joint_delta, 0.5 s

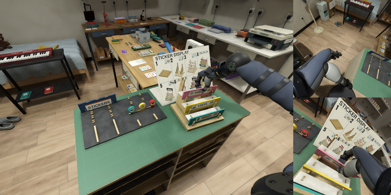R joints 33 77 -22 100 70 -66 17, 534 -471 165, 1 0 -100, 100 -1 1, 15, tips 15 32 125, 23 62 125, 6 62 126, -10 40 66, -22 39 60. L joints 72 93 -28 130 100 -95 108, 376 333 361, 24 -58 -78, -59 -72 36, 96, tips 15 12 123, 21 -106 124, 4 -106 125, -13 -107 122, -28 -104 102. Torso joints 703. Base. Head -20 41. Camera 130 -29 572, 71 -25 -66, -34 -94 0

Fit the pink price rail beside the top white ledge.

R515487497487503480491490t500506500i500495500m500495500r500500500l500500500 B500500500
